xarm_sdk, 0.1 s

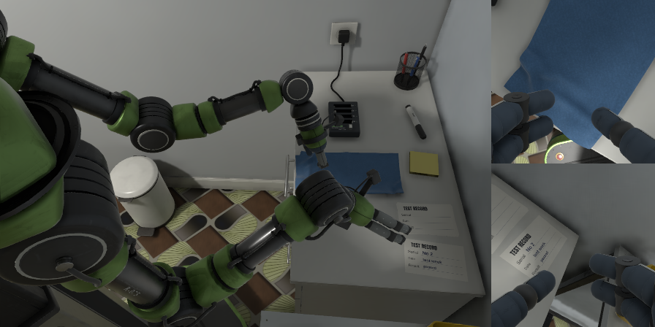R 542 -397 753, 52 -63 -58, -27 -77 58, 27, tips 0 -23 145, 12 21 146, -12 21 147. L 611 -110 658, 19 1 -98, -34 -94 -7, 29, tips 0 23 145, 12 -23 146, -12 -23 147. Camera 147 -516 1480, 30 51 -81, 77 -62 -11
right.set_servo_cartesian([542.5, -397.4, 753.0, 134.7, -34.8, 10.5])
right.set_gripper_position(181)
right.move_thumb(0.0, -22.8, 145.4)
right.move_index(11.5, 21.2, 146.3)
right.move_middle(-11.5, 21.1, 146.8)
left.set_servo_cartesian([611.1, -110.4, 657.8, -175.8, -10.1, -20.8])
left.set_gripper_position(196)
left.move_thumb(0.0, 23.4, 145.3)
left.move_index(11.5, -22.8, 146.5)
left.move_middle(-11.5, -22.8, 146.6)

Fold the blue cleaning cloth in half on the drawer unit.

right.set_servo_cartesian([542.7, -397.3, 752.9, 134.7, -34.8, 10.4])
right.move_thumb(0.0, -22.9, 145.4)
right.move_index(11.5, 21.3, 146.2)
right.move_middle(-11.5, 21.2, 146.7)
left.set_servo_cartesian([618.6, -103.4, 658.8, -177.0, -9.2, -9.6])
left.set_gripper_position(215)
left.move_thumb(0.0, 24.9, 145.3)
left.move_index(11.5, -23.4, 146.4)
left.move_middle(-11.5, -23.4, 146.5)
